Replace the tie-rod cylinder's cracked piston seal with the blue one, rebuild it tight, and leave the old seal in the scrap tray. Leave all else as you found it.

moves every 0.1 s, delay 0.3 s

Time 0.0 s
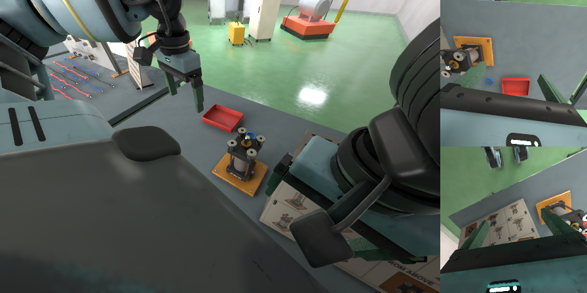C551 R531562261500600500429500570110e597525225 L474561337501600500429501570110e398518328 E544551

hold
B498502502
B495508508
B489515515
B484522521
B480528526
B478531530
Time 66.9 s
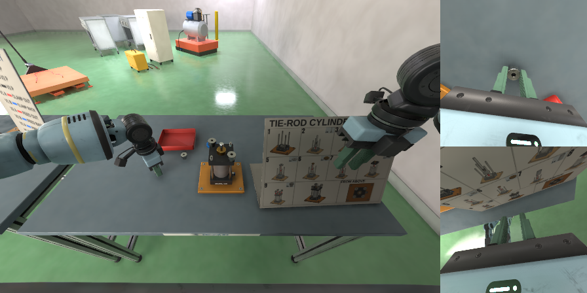C545 R577574301500600500600500492026e632543254 L437622332499600500438500579025e383550280 E500545

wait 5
L500501500
hold
hold
hold
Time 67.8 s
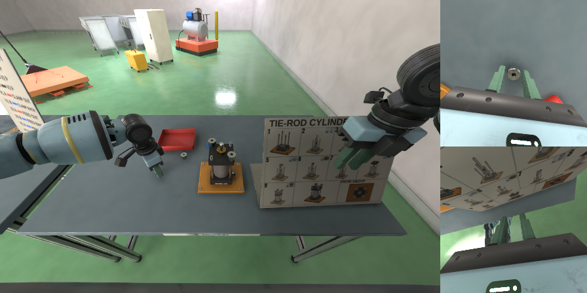C545 R577574301500600500600500492026e632543254 L437622332500600500438500579036e382550280 E500545

L500494500
L501487500500501500500
L502478500500504500500
L505471500500509500500
L514468502500521500500e507483506
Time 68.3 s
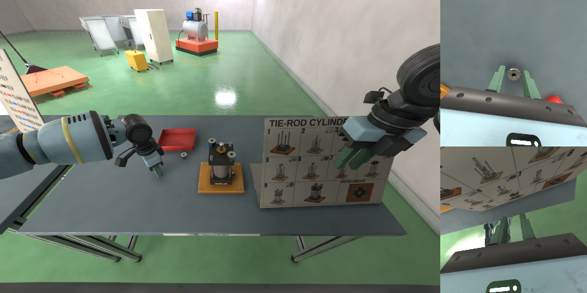C545 R577574301500600500600500492026e632543254 L437621332500600500438500579036e382550280 E500545

L523468503500534500500e514483511
L530468503500544500500e518485513
L534469503500551500500e521487514
L535470502500554500500e525486515
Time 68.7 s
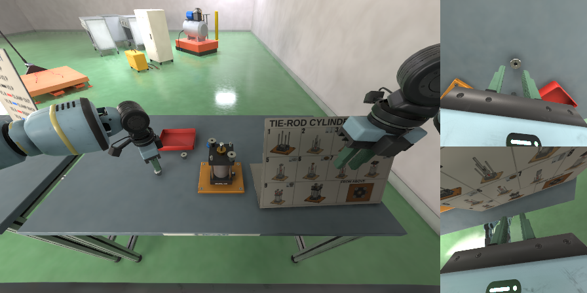C545 R577574301500600500600500492026e632543254 L439611332500600500447500585036e383545281 E500545

L535470502500555501500
L536470502500555501500
L535473502500554501500
L535475502501554500500e528488511
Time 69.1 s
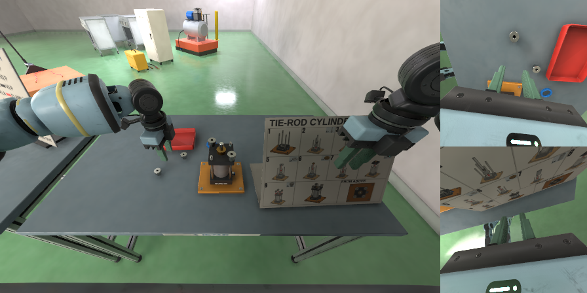C545 R577574300500600500600500492026e632543254 L454596333500600500523500597036e392538287 E500545

L534478502501555500500e527488509
L534481502501555500500e527492508
L533484502500554500500e529494508
L532488503499554500500
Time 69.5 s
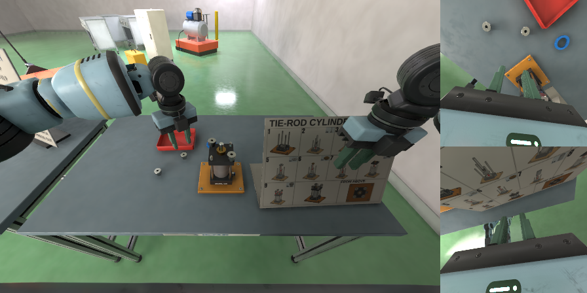C545 R577574301500600500600500492026e632543254 L467585333499600501581500558036e404533292 E500545

L531492503499552500500
L525500503499543500500
L518508502500532500500
L510516501500519500500e508507502
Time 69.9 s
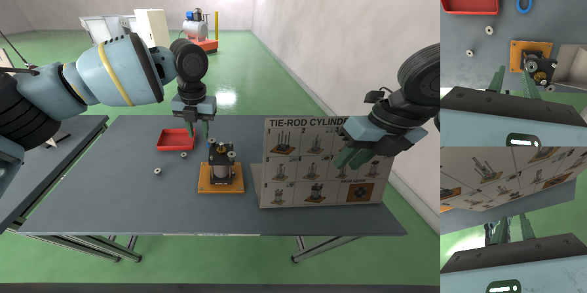C545 R577574300500600500600500492026e632543254 L484577334500600501596500471036e417531295 E500545

L504520501500508500500e502507501
L501517500
L500511500500500500479
L500505500
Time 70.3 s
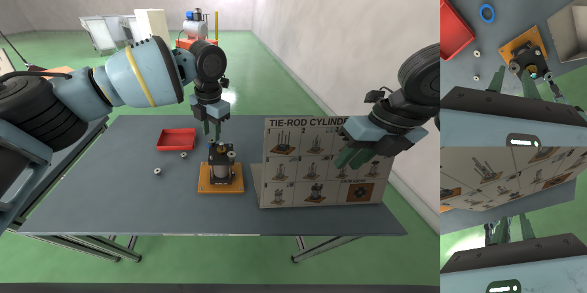C545 R577574300500600500600500492026e632543253 L492579335500600500570500428036e425533297 E500545

hold
hold
hold
hold
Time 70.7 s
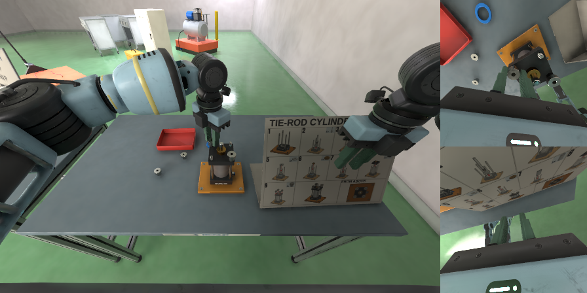C545 R577574300500600500600500492026e632543254 L492584335500600500569500427025e425535297 E500545

L500501500500476500500
L500501500500452500500
L500501500500442500500e499497499
L500501500500441500500
L500501500500441500500e499496499
L500501500500442500500
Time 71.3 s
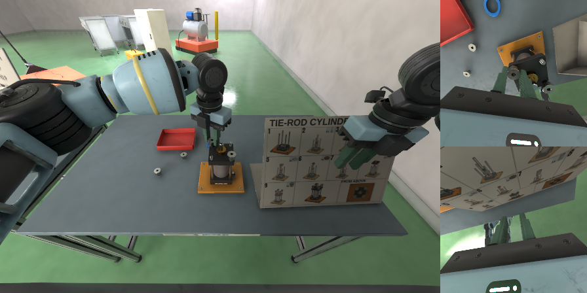C545 R577574300500600500600500492026e632543254 L492584335500600500589500454025e425535297 E500545

L500501500500442500500e501496500
L500501500500442500500
L500501500500442500500
L500501500500443500500e499496499
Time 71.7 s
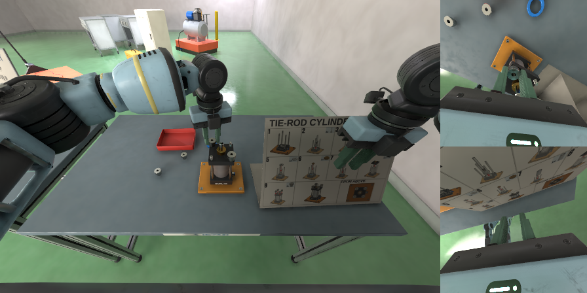C545 R577574301500600500600500492026e632543254 L492584335500600500596500529025e425534297 E500545

L500501500500443500500
L500501500500442500500
L500501500500442500500e500494499
L500501500500442500500
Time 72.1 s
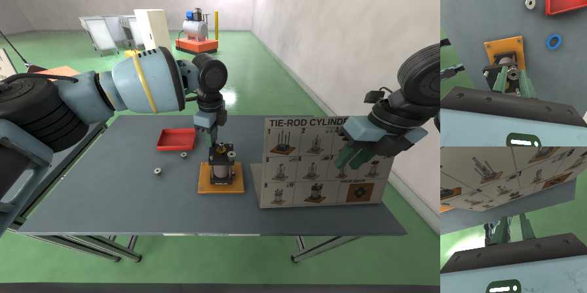C545 R577574300500600500600500492026e632543254 L492584335500600500530500595025e425532297 E500545

L500501500500442500500
L500501500500442500500e500495499
L500501500500442500500
L500501500500442500500
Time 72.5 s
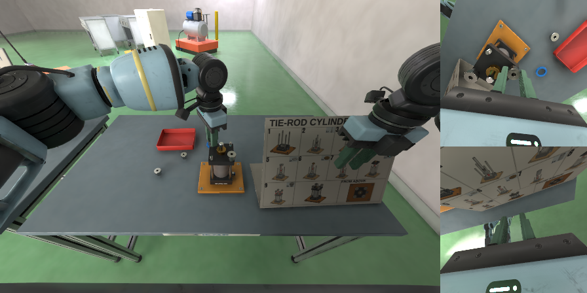C545 R577574300500600500600500492026e632543254 L492584335500600500447500585025e425530296 E500545

L500501500500442500500e501494499
L500501500500443500500
L500501500500442500500
L500501500500442500500e501494499
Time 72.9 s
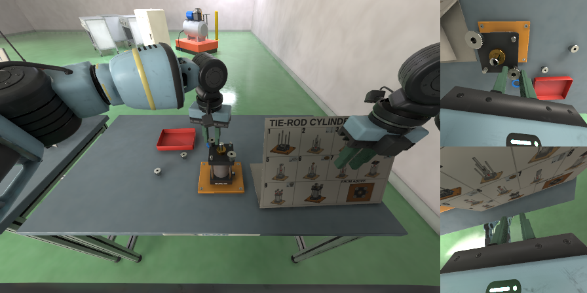C545 R577574300500600500600500492026e632543254 L492584335500600500401500515025e425529296 E500545

L500501500500442500500
L500501500500443500500e501493499
L500501500500443500500
L500501500500446500500e501494498
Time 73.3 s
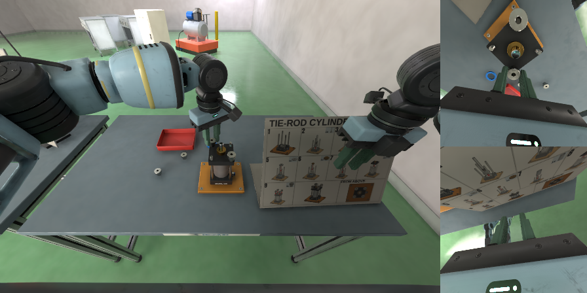C545 R577574301500600500600500492026e632543254 L492584335500600500418500443025e426526296 E500545

L500501500500466500500
L500501500500488500500
hold
hold
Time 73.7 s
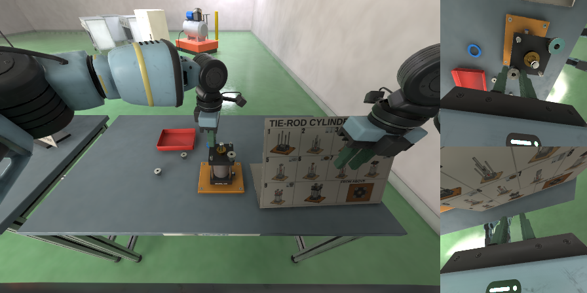C545 R577574300500600500600500492026e632543254 L492584335500600500499500400025e426523295 E500545

L500501500500500500510
hold
hold
hold
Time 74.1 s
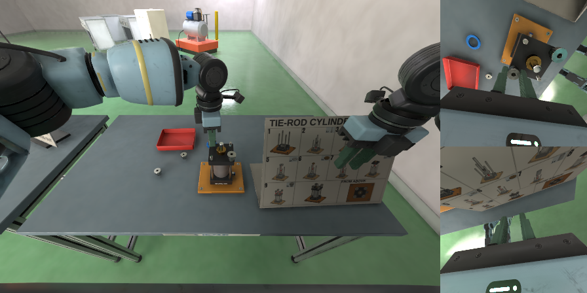C545 R577574300500600500600500492026e632543254 L492584335500600500510500400025e426522295 E500545

L500499500500505500500
L500499500500525500500
L500500500500547500500e499504501
L500501500500558500500
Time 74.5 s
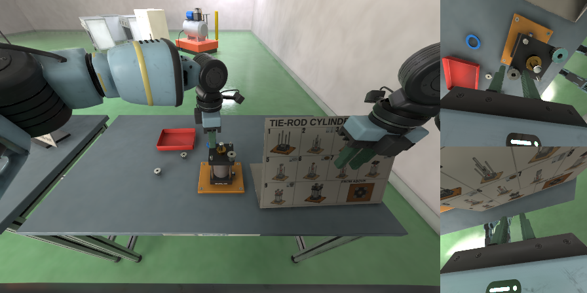C545 R577574300500600500600500492026e632543253 L492584335500600500509500400035e426523295 E500545

L500500500500560500500
L500501500500560500500e498506501
L500500501500560500500
L500499500500560500500
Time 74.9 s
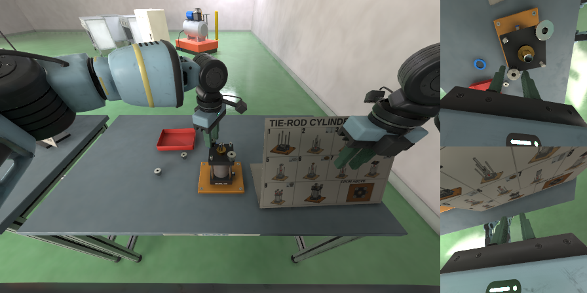C545 R577574301500600500600500492026e632543254 L492584335500600500444500417035e426525295 E500545

L500500500500560500500e499506501
L499501500500560500500
L500500500500560500500e500505501
L500500500500560500500
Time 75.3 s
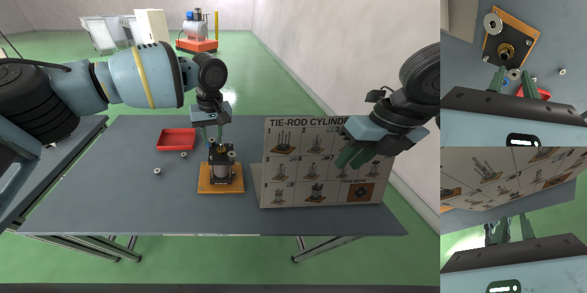C545 R577573300500600500600500492026e632543253 L492584335500600500400500493035e425528296 E500545

L500500500500560501500e500503500
L499501500500560501500
L500500500500560500500e499503500
L500500500500558500500
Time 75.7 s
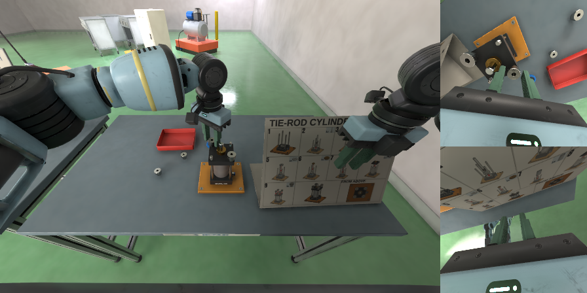C545 R577574300500600500600500492026e632543254 L492584335500600500432500574035e425530296 E500545

L500500500500557500500
L501501500500557500500e499504500
L500500500500557500500
L500500500500558500500e500500500
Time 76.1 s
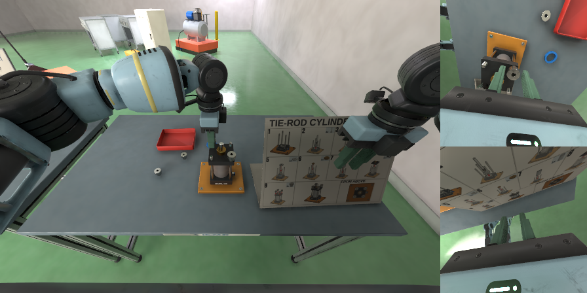C545 R577574301500600500600500492026e632543254 L492584335500600500514500599035e425532297 E500545

L500500500500557500500
L500500500500557500500
L500501500500557500483
L500500500500542500500e499502500
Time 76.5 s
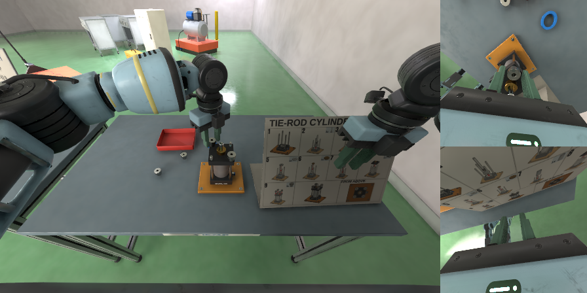C545 R577574300500600500600500492026e632543254 L492585335500600500578500563035e425533297 E500545

L500500500500519500500
L500499500500505500500
hold
L500499500500485500493
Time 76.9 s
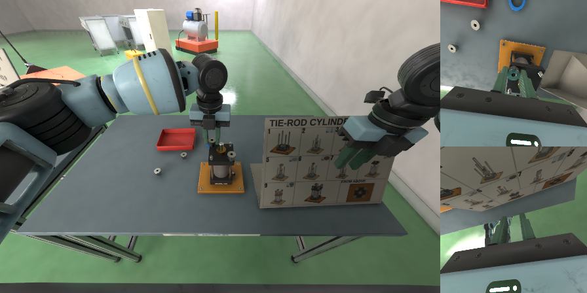C545 R577574300500600500600500492026e632543253 L492584335500600500599500488025e425535297 E500545

L500499500500462500500e499497499
L500499500500447500500
L500499500500443500500e500494499
L500499500500443500500
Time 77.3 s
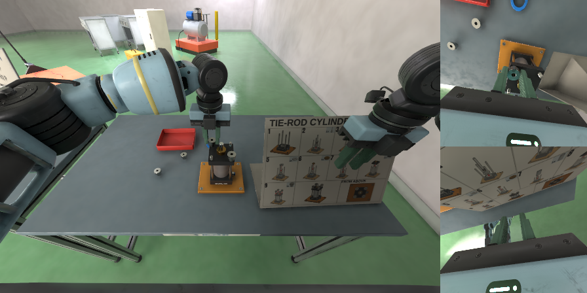C545 R577574300500600500600500492026e632543253 L492584335500600500600500503025e425535297 E500545

L500499500500443500500
L500499500500443500500e501496500
L500499500500443500500
L500499500500442500500
